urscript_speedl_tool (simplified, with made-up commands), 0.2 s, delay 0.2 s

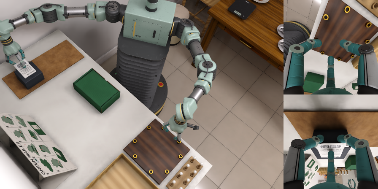R -564 1401 965, 26 93 -25, 94 -18 29, 45, tips 0 -28 147, 23 13 146, -31 19 149. L 318 1319 540, 1 100 -1, 25 -2 -97, 50, tips 0 32 147, 28 -16 146, -29 -17 147. Base. Camera 1489, 10 86 49, 99 -11 0

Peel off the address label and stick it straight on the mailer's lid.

right: speedl(in_tool([-0.012, 0.006, -0.012, 0.00, 0.00, 0.00]), a=5)
right: rq_move(186)
right: set_thumb([0.000, 0.000, 0.000])
right: set_index([0.000, 0.000, 0.000])
right: set_middle([0.000, 0.000, 0.000])
left: speedl(in_tool([0.000, 0.000, 0.000, 0.00, 0.00, 0.00]), a=5)
left: rq_move(166)
left: set_thumb([0.000, 0.000, 0.000])
left: set_index([0.000, 0.000, 0.000])
left: set_middle([0.000, 0.000, 0.000])
set_base([0.000, 0.000, 0.00])
